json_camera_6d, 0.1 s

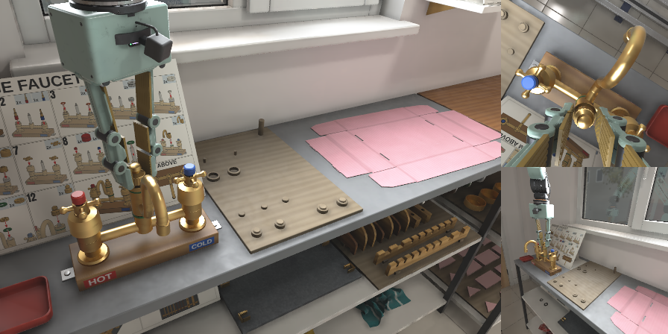R -182 0 586, -5 83 56, -61 42 -67, 32. Camera 1303, 5 -83 -56
{"arm": {"position": [-0.182, 0.000, 0.586], "rotation": [0.790, 0.375, -0.485, -0.612, 0.422, -0.669], "gripper": 0.032}}

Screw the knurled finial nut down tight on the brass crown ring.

{"arm": {"position": [-0.182, -0.001, 0.586], "rotation": [0.779, 0.383, -0.497, -0.626, 0.415, -0.660], "gripper": 0.019}}
